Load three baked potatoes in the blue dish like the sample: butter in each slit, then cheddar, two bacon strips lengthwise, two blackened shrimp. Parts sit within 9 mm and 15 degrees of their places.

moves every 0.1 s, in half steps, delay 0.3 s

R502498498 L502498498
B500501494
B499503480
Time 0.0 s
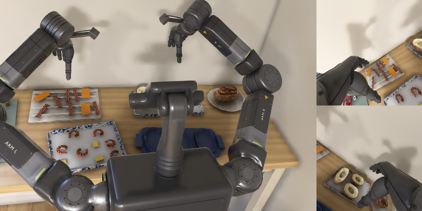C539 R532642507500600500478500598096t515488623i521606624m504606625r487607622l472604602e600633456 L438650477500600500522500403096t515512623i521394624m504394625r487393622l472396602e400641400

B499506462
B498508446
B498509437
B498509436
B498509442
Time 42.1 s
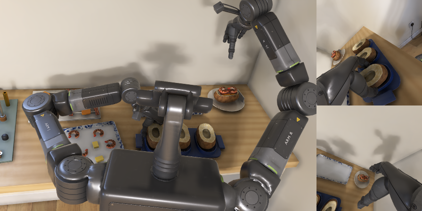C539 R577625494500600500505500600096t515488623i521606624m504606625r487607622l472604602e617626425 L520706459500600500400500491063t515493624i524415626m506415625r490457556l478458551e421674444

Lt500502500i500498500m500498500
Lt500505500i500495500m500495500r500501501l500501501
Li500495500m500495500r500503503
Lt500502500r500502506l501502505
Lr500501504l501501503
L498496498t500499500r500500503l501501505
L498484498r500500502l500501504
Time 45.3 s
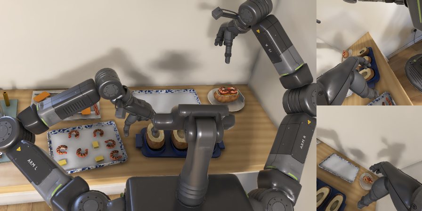C539 R568625483500600500484500599096t515488623i521606624m504606625r487607622l472604602e621626425 L505677428500600501404500471076t515499624i524408626m506408625r490460566l478461559e417661393

hold
hold
hold
hold
hold
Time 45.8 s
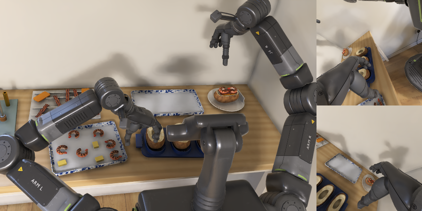C539 R565626483500600500480501598096t515488623i521606624m504606625r487607622l472604602e622626426 L505678425500600500406500467076t515499624i524408626m506408625r490460566l478461559e420662385

hold
L498498500
hold
hold
hold
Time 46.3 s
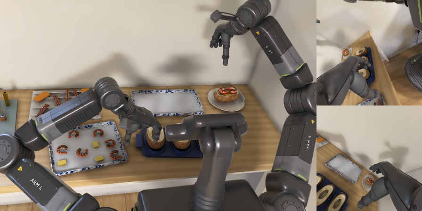C539 R566625482500600500480500598096t515488623i521606624m504606625r487607622l472604602e622626426 L506678424500600500406500467076t515499624i524408626m506408625r490460566l478461559e420661385

hold
Lt500501500i499498500m500504499
Lt500505500i497494500m499519492
Lt500510500i494490499m499541474
Lt500511499i493490498m500541459
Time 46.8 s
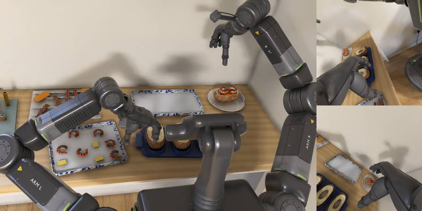C539 R566625482500600500480500598096t515488623i521606624m504606625r487607622l472604602e622626426 L505678424500600500406500467076t515499624i524408626m506408625r490460566l478461559e420661385

Li495493498m501524461
Lt500503499
hold
Lm500501497
hold
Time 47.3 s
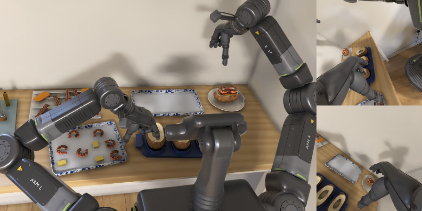C539 R566625482500600500480500598096t515488623i521606624m504606625r487607622l472604602e622626426 L505678424500600500406500467071t515511623i516395624m506456580r490460566l478461559e420661385

Lm500500499
Lt500494502i499506502
L488490501498498500500t500488501i499513502
L473480506494496498500t500485501i500516501
L447486512492492497500i500511500
L424502516490490495500t500491500i500509500
L408526521488488495500t500489500i500512500
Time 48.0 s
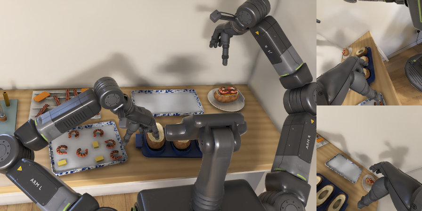C539 R566625482500600500480500598096t515488623i521606624m504606625r487607622l472604602e622626426 L504677424500600499406500466057t515503625i515405626m506456574r490460566l478461559e419661384

L402540522488488495500t500488500i500511500
L406558523488488495500t500490500i500504500
L414566521488490495500t500502500i500501500
L426576516488490495500t500499499i500507499m500500499r500500499e481528456
L443580513488490497500t500498500i500504500m501500500r500500501e487524465
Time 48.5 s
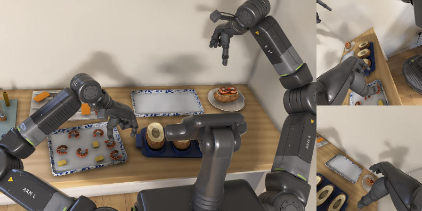C539 R566625482500600500480500598096t515488623i521606624m504606625r487607622l472604602e622626426 L486681429505599491409500458031t515485625i515422626m506456574r490460566l478461559e413667373

L461572509490490497500t500495500m500500501
L480558504492490497500t500496500i500503500m499500500r500499500
L494536502496492498500t500499500i500499500
L500518500498496498500i500499500
L502504500
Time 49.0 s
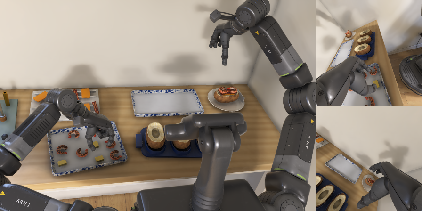C539 R565625482500600500480500598096t515488623i521606624m504606625r487607622l472604602e622626426 L471699432510598482413500451025t515482625i515426626m506457574r490460566l478461559e410673365

Lm501500500r500501500
hold
hold
L500514496498506500500
L498530496498510500500
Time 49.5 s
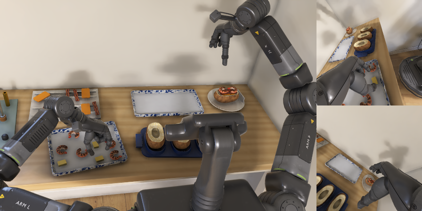C539 R566625482500600500480500598096t515488623i521606624m504606625r487607622l472604602e622626426 L471703432512598481414500449025t515481625i515426626m506457574r490460566l478461559e410675364

L498540498498510500500
L500532500
L502526498
L502520498
L502514498
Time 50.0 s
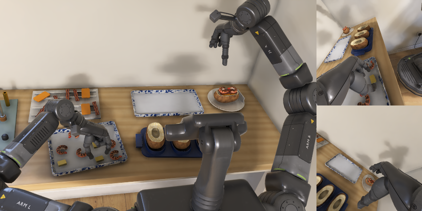C539 R566625482500600500480500598096t515488623i521606624m504606625r487607622l472604602e622626426 L470709432511597479412500453025t515481625i515426626m507456574r490460566l478461559e410677365

hold
hold
hold
hold
hold
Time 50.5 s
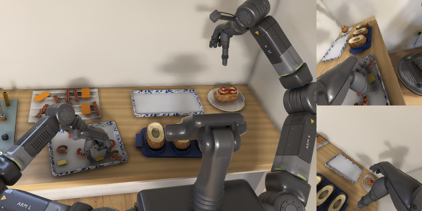C539 R566625482500600500480500598096t515488623i521606624m504606625r487607622l472604602e622626425 L470712432511597480412500453025t515481625i515426626m507456574r490460566l478461559e410678365

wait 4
L502502498
hold
hold
hold
L500498498
L500496498t500497500i500503500
Lt500495500i500506500
Lt500495500
L502496498t500495500i500506500
Lt500496500i500506500
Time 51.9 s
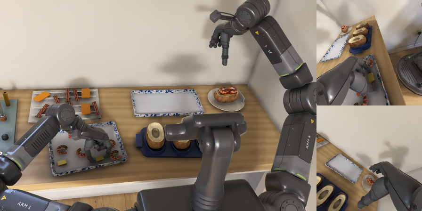C539 R566625482500600500480500598096t515488623i521606624m504606625r487607622l472604602e622626426 L470712432511597479412500453021t515479625i515429626m507457574r490460566l478461559e410678365

Lt500495500i500506500
Lt500499499i500502499
Lt500494498i501506498m500500499r500499499l501500499
L502496500t500492498i501507498m500500497r500500497l501500497
L502486498
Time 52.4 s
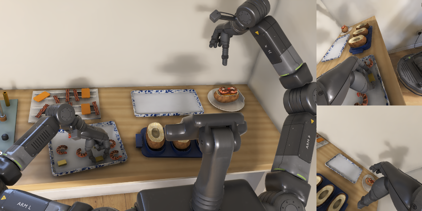C539 R566625482500600500480500598096t515488623i521606624m504606625r487607622l472604602e622626426 L470712432511597480412500453014t515474625i515435626m507457574r490460566l478461559e410678365

L502472498t501493499m500500497r500500497l500500497
L500452498m500500497r500500497
L500442498m500500497r500500497l500499498
L502456498
L502478498m500500497r500499498l500499498
